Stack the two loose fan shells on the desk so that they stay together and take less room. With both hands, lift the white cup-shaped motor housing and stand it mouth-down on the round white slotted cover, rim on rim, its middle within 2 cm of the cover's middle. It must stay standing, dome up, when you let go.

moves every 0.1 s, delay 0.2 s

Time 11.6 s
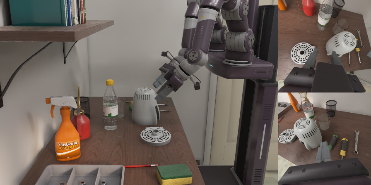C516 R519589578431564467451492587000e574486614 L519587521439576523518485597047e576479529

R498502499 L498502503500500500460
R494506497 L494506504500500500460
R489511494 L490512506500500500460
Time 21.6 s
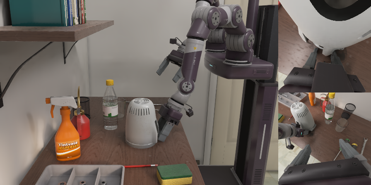C516 R530573554443575467437485576094e587477612 L519622498456589487473500596047e564505523

L497497499
L493498499
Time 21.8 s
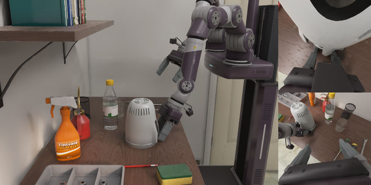C516 R530572554443575467437485576094e587477612 L519621498456589487473500596047e564504523

L491499498
L489498496
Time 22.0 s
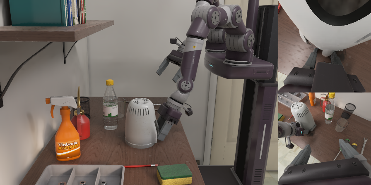C516 R530572554443575467437485576094e587477612 L516621498456589487473500596047e563505523

L488499496
L488499496
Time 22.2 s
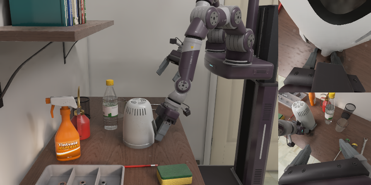C516 R530572554443575467437485576094e587477612 L514621497456589487473500596047e562505523

L488498496
L487498496
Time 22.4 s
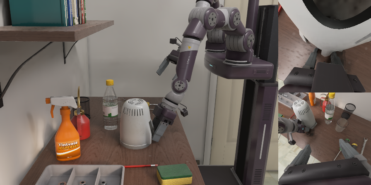C516 R530572554443575467437485576094e587477612 L512622496456589487473500596047e560506523

L487498497
L487498497
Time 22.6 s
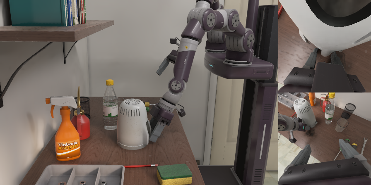C516 R530572554443575467437485576094e587477612 L509621495456589487473500596047e559507522

L487498496
L488499496
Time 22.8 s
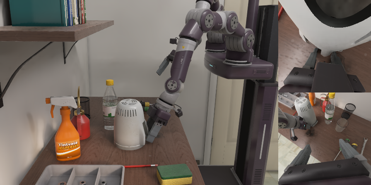C516 R530572554443575467437485576094e587477612 L506621494456589487473500596047e557507522

L488499496
L487498496
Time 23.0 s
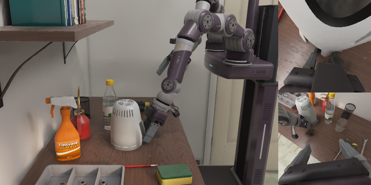C516 R530572554443575467437485576094e587477612 L502622493456589487473500596047e556508522

L487498496
L487498496
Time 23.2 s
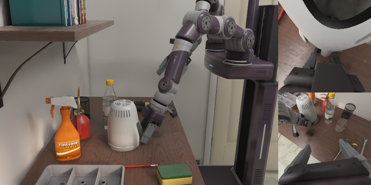C516 R530572554443575467437485576094e587477612 L500622492456589487473500596047e555510522

L487498496
L487498496
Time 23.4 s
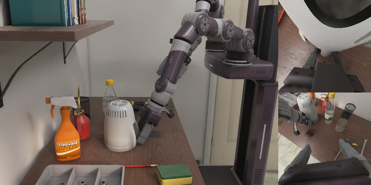C516 R530572554443575467437485576094e587477612 L497622491456589487473500596047e554511522

L488499496
L491499496
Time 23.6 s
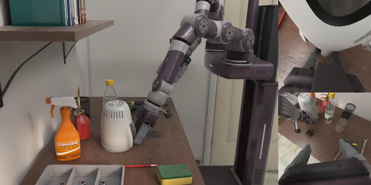C516 R530572554443575467437485576094e587477612 L494622490456589487473500596047e553513523

L494498497
L497498499
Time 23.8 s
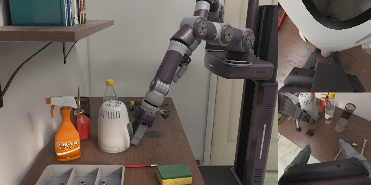C516 R530572554443575467437485576094e587477612 L492622489456589487473500596047e553515523

hold
hold
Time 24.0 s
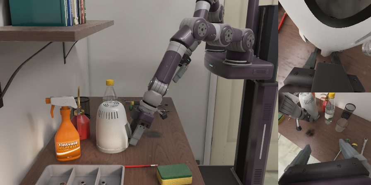C516 R530572554443575467437485576094e587477612 L491622488456589487473500596047e553515523

hold
L507495504500501501500
L514490506500502502500
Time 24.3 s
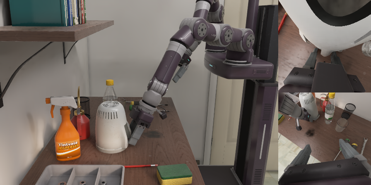C516 R530572554443575467437485576094e587477612 L491622488456589487473500596047e553515523

L521484507499502503500
L527480508499503504500
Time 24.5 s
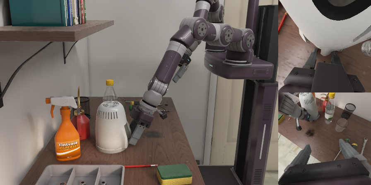C516 R530573554443575467437485576094e587477612 L493620489454588488474500597047e554512522

L532475510499503505500
L534471512499504505500
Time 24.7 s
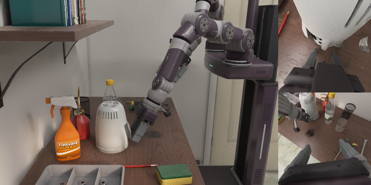C516 R530573554443575467437485576094e587477612 L497617490452587488475500597047e556506522

L534469512499504505500
L533469511499504504500
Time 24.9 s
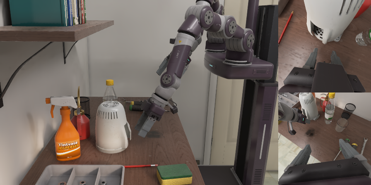C516 R530573554443575467437485576094e587477612 L503611492449585488477500597047e561498522

L531469511499504504500
Re500502499 L529469511500505505500e522471499
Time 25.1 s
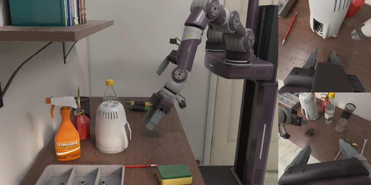C516 R530573554443575467437485576094e587477612 L511604494445583489480500598047e566491522

L525473510500504504500
L519480508500503503500
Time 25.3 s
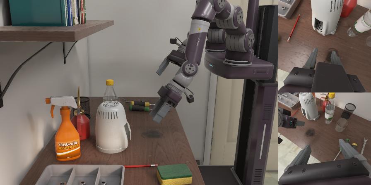C516 R530573554443575467437485576094e587477612 L517598496442581489483501599047e571484522

L510490505
L504496502
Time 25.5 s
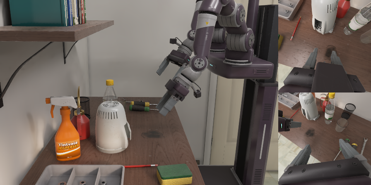C516 R530572554443575467437485576094e587477612 L522592498440579491486500599047e575480523

hold
hold
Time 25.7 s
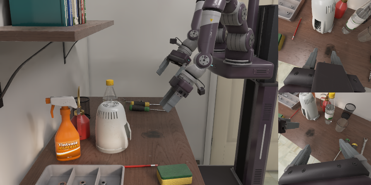C516 R530572554443575467437485576094e587477612 L523591498439579492486500599047e576479523

hold
L501499502
